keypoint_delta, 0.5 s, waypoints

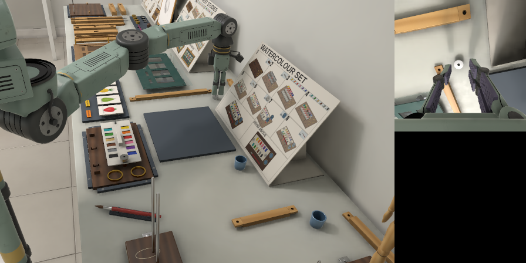R 122 613 1170, 0 100 0, 7 0 -100, 38. Base. Camera 667, 4 58 81, 100 -7 0

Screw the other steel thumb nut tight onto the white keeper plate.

R499529505500501500499501500 B500500500
